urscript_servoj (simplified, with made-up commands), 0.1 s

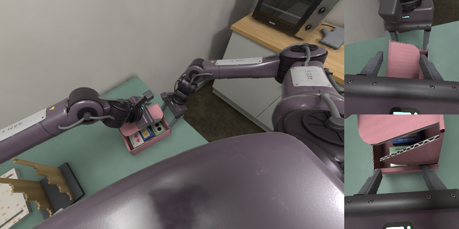R joints 68 58 -95 102 -51 10 35, 420 -147 904, -5 52 -85, 100 10 0, 81. L joints 70 30 -86 116 -51 -28 69, 415 -88 1014, 28 -55 -78, -96 -10 -27, 74. Torso joints 821. Base. Head -26 60. Camera 111 -30 1515, 45 -22 -87, -43 -90 0
right: servoj([1.1875, 1.0087, -1.6535, 1.7804, -0.8905, 0.1687, 0.6131])
right: rq_move(67)
left: servoj([1.2255, 0.5321, -1.5090, 2.0194, -0.8886, -0.4829, 1.2073])
left: rq_move(84)
set_torso([0.821])
set_base([0.000, 0.000, 0.0000])
set_head([-0.4496, 1.0502])

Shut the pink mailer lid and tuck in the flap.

right: servoj([1.1712, 0.9916, -1.6691, 1.7662, -0.8783, 0.1362, 0.6093])
left: servoj([1.1935, 0.5309, -1.5358, 2.0092, -0.8415, -0.5182, 1.1591])
left: rq_move(112)
set_torso([0.820])
